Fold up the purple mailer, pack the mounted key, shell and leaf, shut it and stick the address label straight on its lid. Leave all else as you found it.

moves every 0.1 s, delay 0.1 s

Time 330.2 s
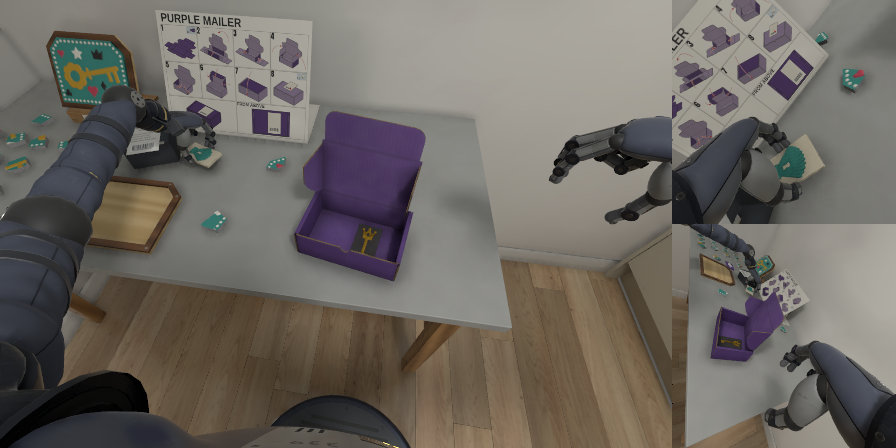C555 R581579317489599513437483576065t515507624i523586625m506587625r490541566l479539560e638554225 L410638408497600503452502412051t515490624i524423625m506424625r490459559l478459554e402588308

L510454490500504500500
L520462482500507499500
L529475473499510499500
L534486467499512500500
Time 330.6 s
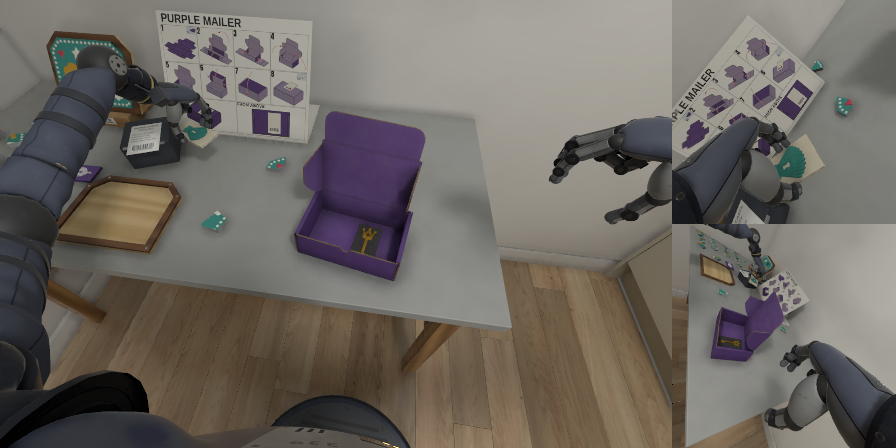C555 R581579317489599513437483576065t515507624i523586625m506587625r490541566l479539560e638554225 L416619402498600504446502416051t515490624i524423625m506424625r490458558l478459553e395584304

L536494465500513500500
L537498465500513499500
L537500464499513499500
L538500464499513500500
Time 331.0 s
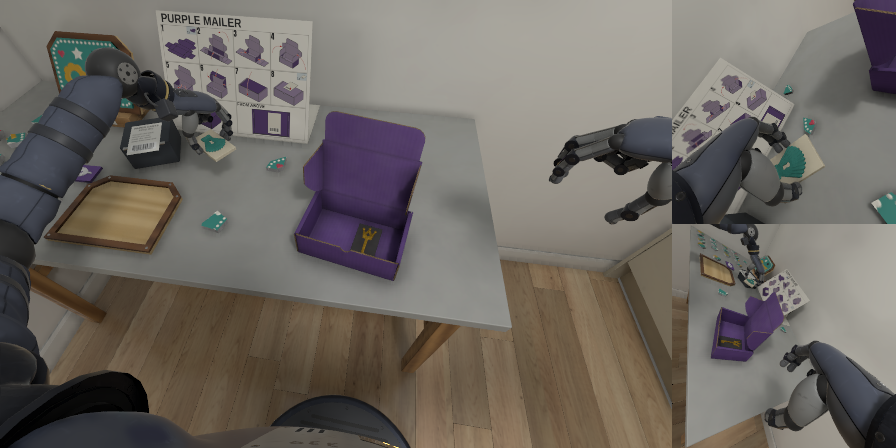C555 R581579317489599513437483576065t515507624i523586625m506587625r490541566l479539560e638554225 L432616387498600504430502428051t515490624i524423625m506424625r490458558l478459553e389586298

L537499464499513500500
L537499464499514499500e496502494
L537500465500514499500e498502496
L537500465500513499500
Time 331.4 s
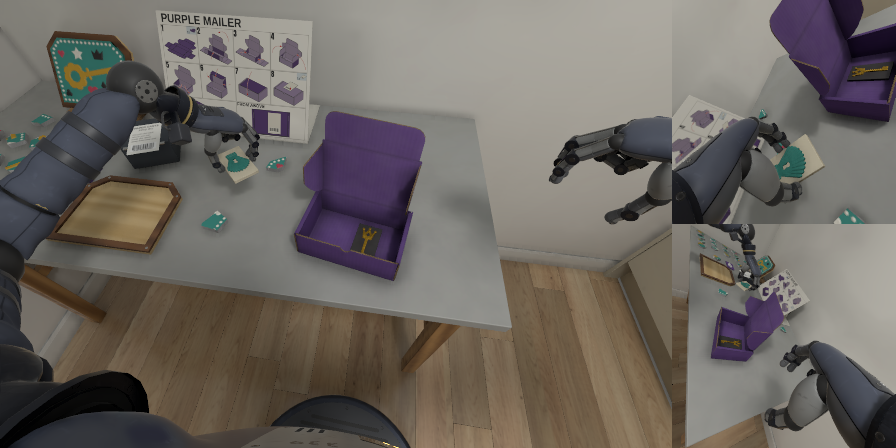C555 R581579317489599513437483576065t515507624i523586625m506587625r490541566l479539560e638554225 L451616369499600504416502446051t515490624i524423625m506424625r490458558l478459553e386588293

L537499465499513499500
L538499465499513500500
L538499465500513500500
L537498465500513500500
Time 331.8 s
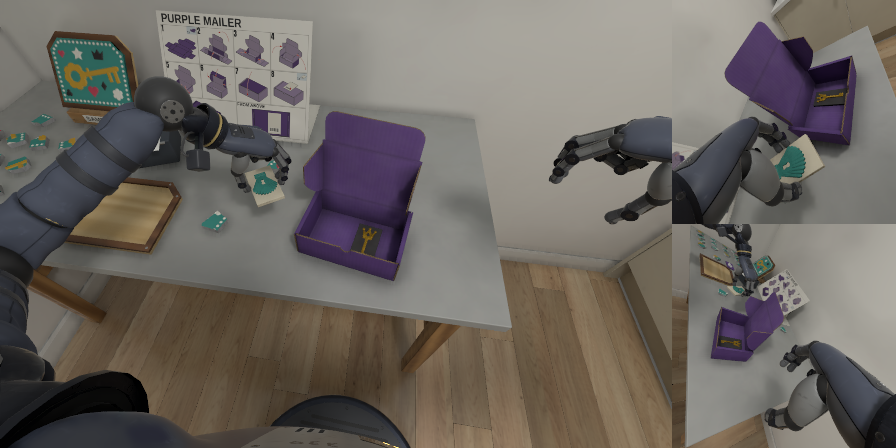C555 R581579317489599513437483576065t515507624i523586625m506587625r490541566l479539560e638554225 L467615353500600504407502464051t515490624i524423625m506424625r490458558l478459553e389591294

L536499464499513500500
L537499465499513499500
L537498465500513499500
L537498465500513500500
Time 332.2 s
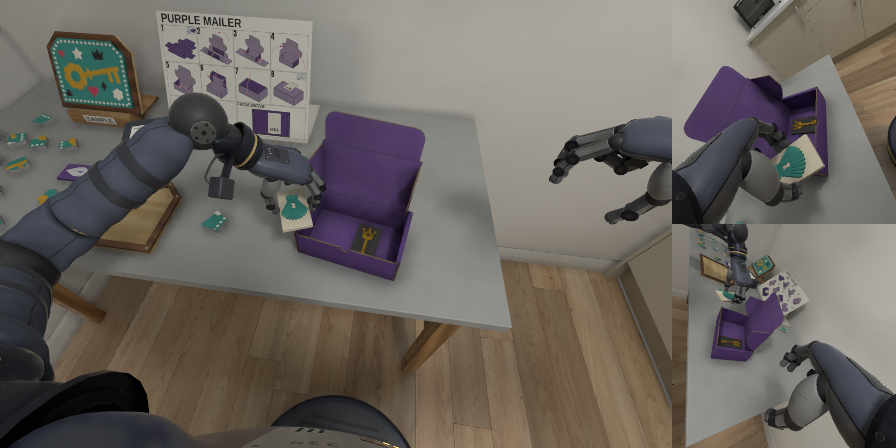C555 R581579317489599513437483576065t515507624i523586625m506587625r490541566l479539560e638554225 L482615339501600504402502480051t515490624i524423625m506424625r490458558l478459553e393594296

L537499465500513500500
L537499465499513500500
L528499473499510500500
L513499487t499492500
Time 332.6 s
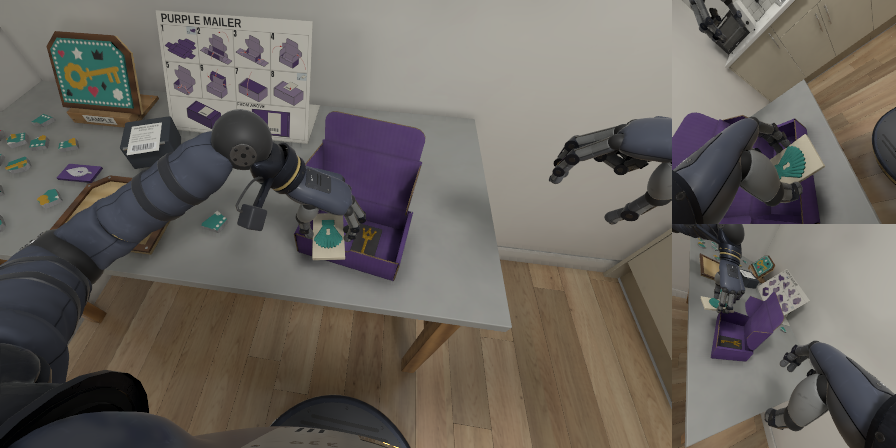C555 R581579317489599513437483576065t515507624i523586625m506587625r490541566l479539560e638554225 L498615324501600503400501500051t515490624i524423625m506424625r490458558l478459553e404598302

L502499497500501499500
L499500500
hold
hold
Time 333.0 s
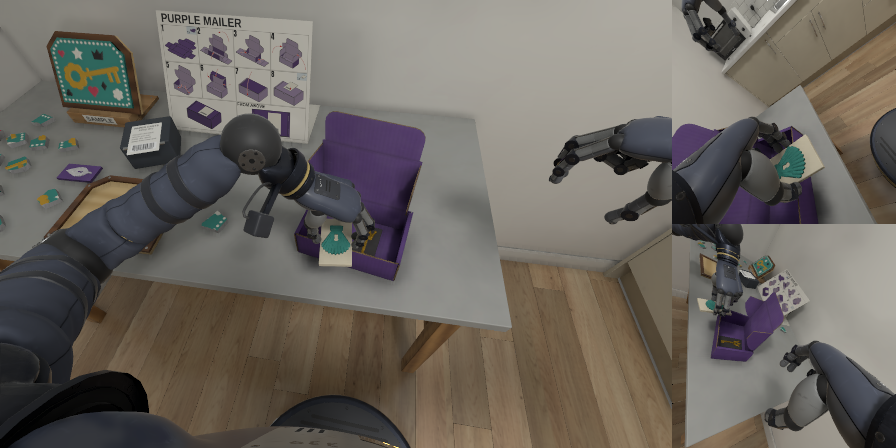C555 R581579317489599513437483576065t515507624i523586625m506587625r490541566l479539560e638554225 L500614322502600503400502502051t514490625i524424625m506424625r490458558l478459553e406599303

L514508517501507501500
L527516533501515502500
L532521538501517502500
L530524536502516502500
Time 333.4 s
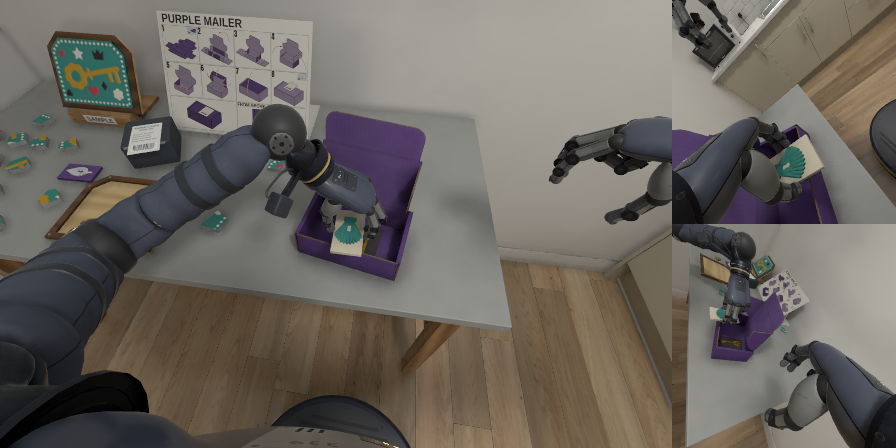C555 R581579317490599513437483576065t515507624i523586625m506587625r490541566l479539560e638554225 L507619332501600504401500516051t514490625i524424625m506424625r490458558l478459553e414599307

L522532526502512502500t501493499
L513537515501508501500
L505525507
L501509502
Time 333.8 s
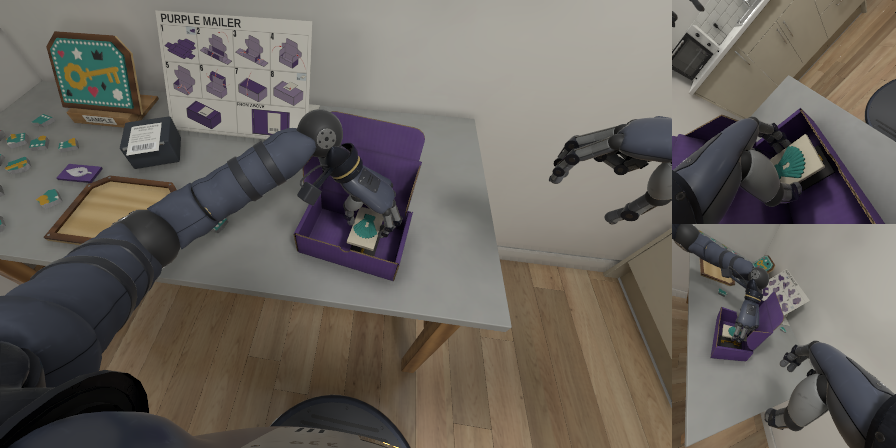C555 R581579317489599513437483576065t515507624i523586625m506587625r490541566l479539560e638554225 L515633342499600505405497532051t514490624i524424625m506424625r490458558l478459553e428600312

hold
hold
hold
hold
L499499500
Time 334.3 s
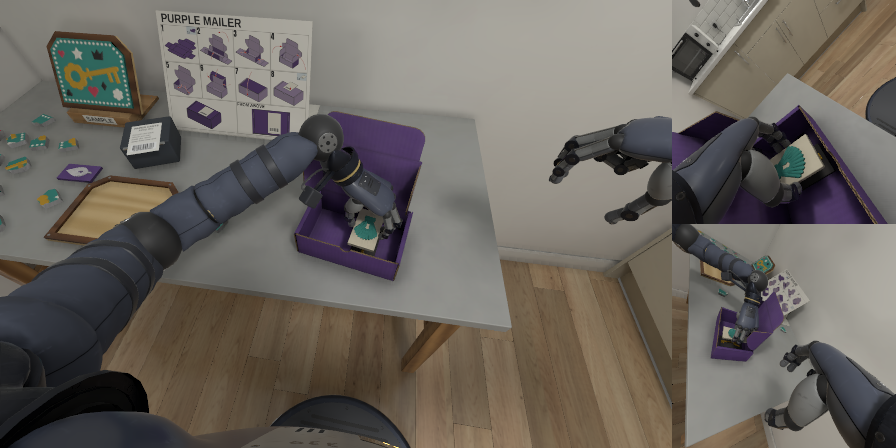C555 R581579317489599513437483576065t515507624i523586625m506587625r490541566l479539560e638554225 L516634342499600505405497532051t514490624i524424625m506424625r490458558l478459553e428601311

hold
hold
hold
L500513500
L501526500500501500500
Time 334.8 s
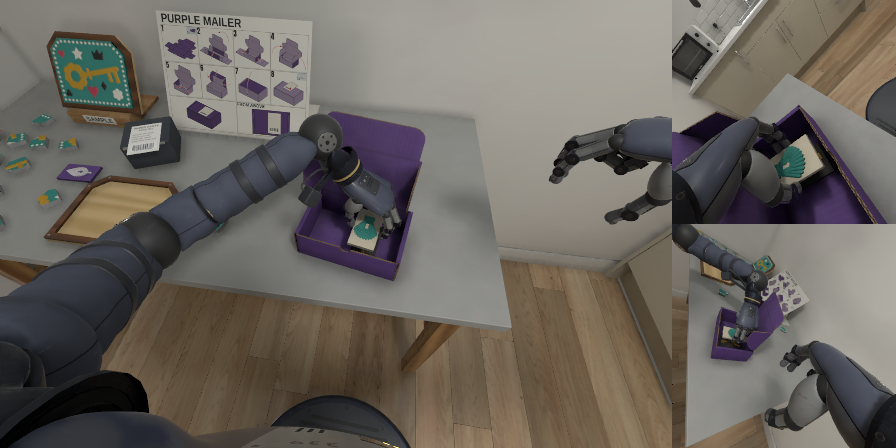C555 R581579317489599513437483576065t515507624i523586625m506587625r490541566l479539560e638554225 L515634342499600505405497532051t514490624i524424625m506424625r490458558l478459553e428601311

L501523499
L500513500
L499510500
L500508500t502492500m499504499
